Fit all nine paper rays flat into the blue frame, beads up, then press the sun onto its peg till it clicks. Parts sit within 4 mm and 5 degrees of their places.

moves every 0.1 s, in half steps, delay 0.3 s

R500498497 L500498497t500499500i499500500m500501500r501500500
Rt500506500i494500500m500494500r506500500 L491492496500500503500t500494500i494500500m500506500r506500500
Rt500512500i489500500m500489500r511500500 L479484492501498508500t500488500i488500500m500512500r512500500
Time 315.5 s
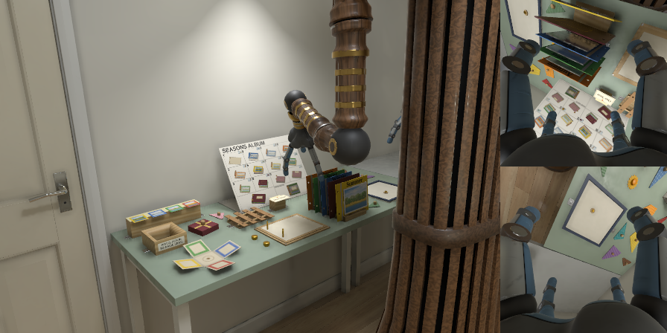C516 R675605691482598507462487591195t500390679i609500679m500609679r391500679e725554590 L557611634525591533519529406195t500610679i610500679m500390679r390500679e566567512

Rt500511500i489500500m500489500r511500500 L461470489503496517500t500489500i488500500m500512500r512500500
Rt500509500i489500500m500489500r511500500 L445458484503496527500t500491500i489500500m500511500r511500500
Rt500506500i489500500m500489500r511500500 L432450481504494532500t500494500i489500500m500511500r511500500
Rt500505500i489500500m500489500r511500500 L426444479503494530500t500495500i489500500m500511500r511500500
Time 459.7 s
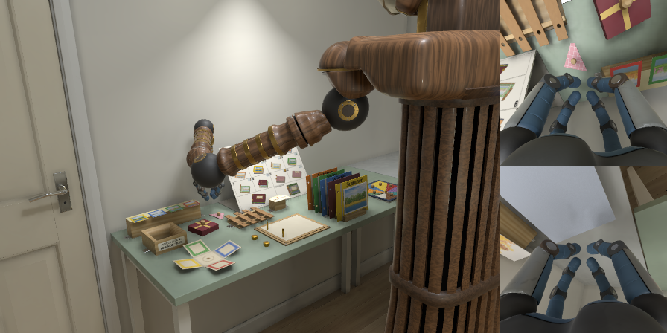C516 R741630705521591537423492564024t500478679i522500679m500522679r478500679e767495615 L450645646500600500460500408024t500522679i522500679m500478679r479500679e465589544

L519522484497508498500
L529538477496512495500
L538548471495514494500
L532550476495512494500
R500498497 L515546486496508495500e508514499
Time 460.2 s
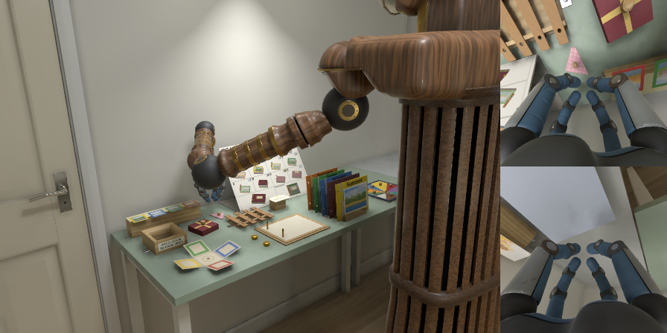C516 R741630705521591537423492564024t500478679i522500679m500522679r478500679e767495615 L453648644501600498456499410024t500522679i522500679m500478679r479500679e466592542

L507538493
L502524497500502500500
L500512497
hold
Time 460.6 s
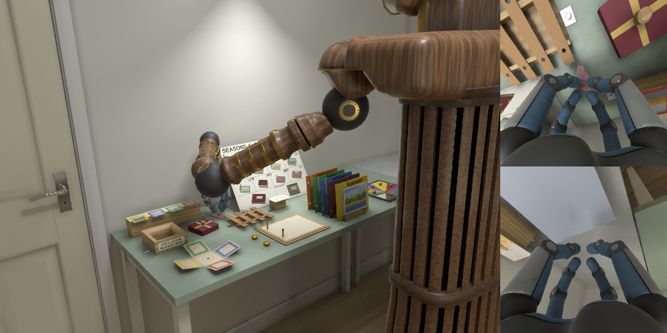C516 R741630705521591537423492564024t500478679i522500679m500522679r478500679e767495615 L459659640505600495449498414024t500522679i522500679m500478679r479500679e468597540

Lr498500501
hold
Lr497500501
Lm500500501
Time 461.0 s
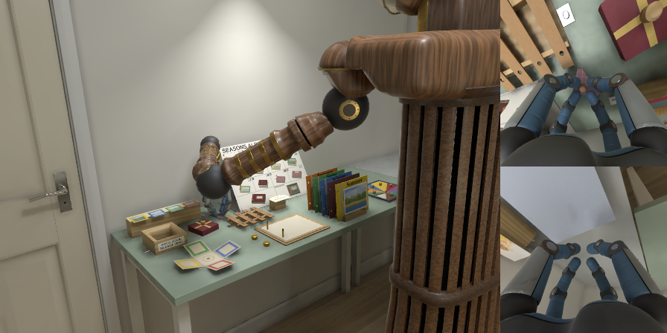C516 R741630705521591537423492564024t500478679i522500679m500522679r478500679e767495615 L459661640505600495449498414024t500522679i522500679m500478678r480500678e469597540

Lr496501502
hold
L500502497
L500500497r496500502
L500496497
Lm501499500
L502498497
L502502497
L501506498
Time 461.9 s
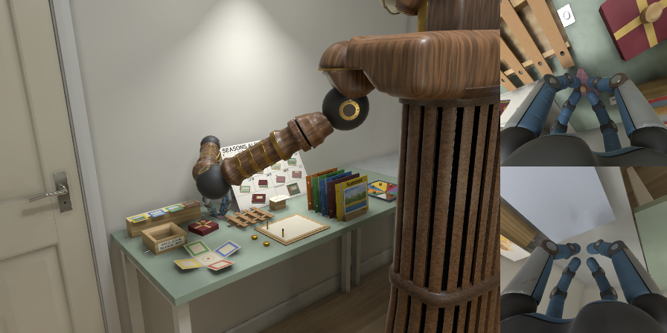C516 R741630705521591537423492564024t500478679i522500679m500522679r478500679e767495615 L459661640505600495449498414024t500522679i522500679m500479679r477500679e469597540

hold
hold
hold
hold
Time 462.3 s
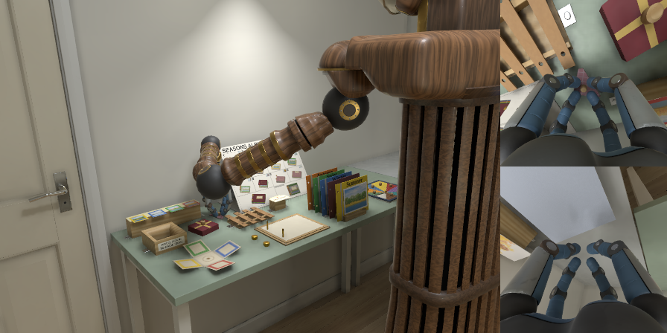C516 R741630705521591537423492564024t500478679i522500679m500522679r478500679e767495615 L460661640505600495449498414024t500522679i522500679m500478679r478500679e469597540

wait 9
Lr497499502
hold
hold
hold
hold
hold
hold
Lr496500503
hold
hold
hold
hold
Lr495500502
hold
hold
hold
Lr494500502
hold
hold
hold
hold
hold
hold
hold
hold
Lr495500503
Lt500497500i496500500m500503500r500500502
L500502497500498500500t500496500i495500500m500505500r504500501
L500502497t500496500i495500500r505500500
Lt500496501i494500500m500506500r506500500
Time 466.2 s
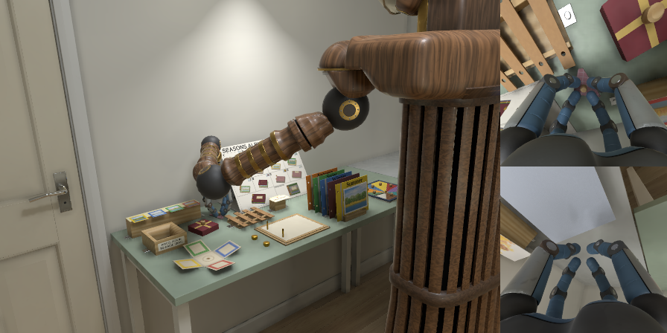C516 R741630705521591537423492564024t500478679i522500679m500522679r478500679e767495615 L460661640505600495449498414024t500522679i522500679m500478679r478500679e469597540

Lt500496500i494500500m500506500r505500500
Lt500495500i494500500m500505500r505500500
Lt500494500i499500499m500500499r500500499
Lt500496498i492500495m500507496r507500496
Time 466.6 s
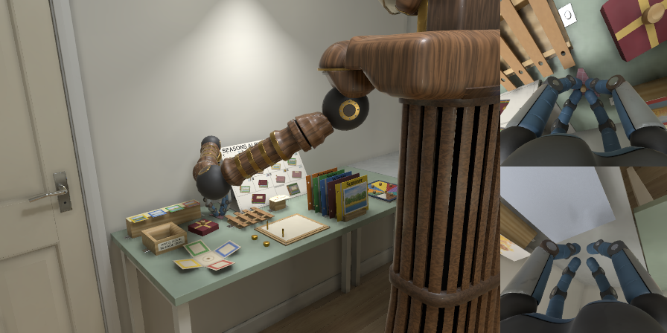C516 R741630705521591537423492564024t500478679i522500679m500522679r478500679e767495615 L460661640504600495450498414013t500517679i516500680m500484679r484500679e469598540

Lt500491494i484500490m500515491r514500491
Lt500487490i477500486m500523486r522500487
L500498497
L500488497
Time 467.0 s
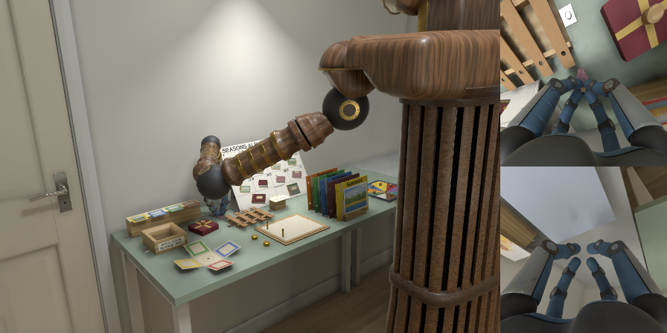C516 R741630705521591537423492564024t500478679i522500679m500522679r478500679e767495615 L460661640505600495450498414010t500514680i515500680m500485679r485500679e469598540

L500476497
L500456497500502500500
R500498497 L500438497e481462506
L500418500e463424503
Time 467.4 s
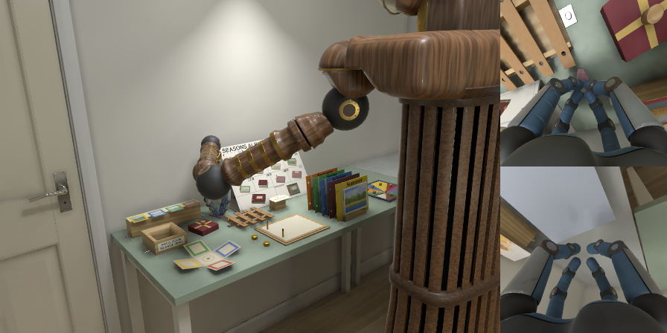C516 R741630705521591537423492564024t500478679i522500679m500522679r478500679e767495615 L460660640505600495450498414008t500514678i514500679m500486679r486500678e468597540

L503402500500498500500e456398503
L514398501500492500500e462396502
L532402503503484500500e474414506
L557414507506478502500e485442504
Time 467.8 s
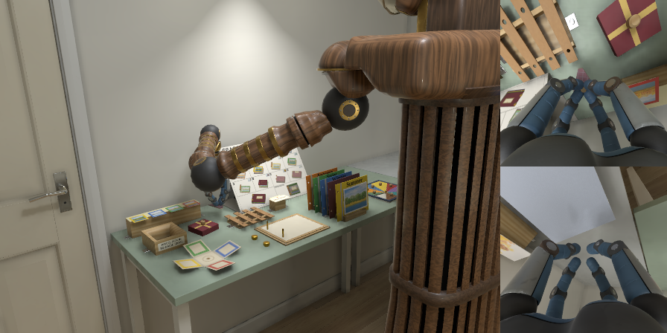C516 R741630705521591537423492564024t500478679i522500679m500522679r478500679e767495615 L460644640504600495449498414008t500514678i514500679m500486679r486500678e461582540

L575428510510474507500e488444503
L585438512514470508500e491454506
L589440513517470507500
L589442513520470507500
